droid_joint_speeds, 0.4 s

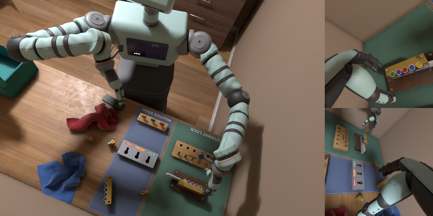R joints 95 65 -44 134 -126 104 -154, 381 -82 303, 0 0 -100, 83 56 0, 81, tips 13 -10 103, 18 89 104, 3 90 105. L joints 71 56 -40 71 94 -100 62, 638 318 149, -22 -5 -97, -97 -10 23, 58, tips 13 -4 105, 21 -74 105, 5 -75 106. Torso joints 220. Base. Camera 768 46 975, -46 7 -89, -9 99 12

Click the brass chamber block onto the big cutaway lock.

[0.00, 0.00, 0.00, 0.00, 0.00, 0.00, 0.00, 0.00, 0.000, 0.000, 0.000, 0.000, 0.000, 0.000, 0.000, 0.000, 0.000, 0.06, 0.13, -0.13, -0.02, 0.29, -0.41, 0.69, 0.28, 0.000, 0.000, 0.000, 0.000, 0.000, 0.000, 0.000, 0.000, 0.000, 0.000, 0.000, 0.000, 0.000]
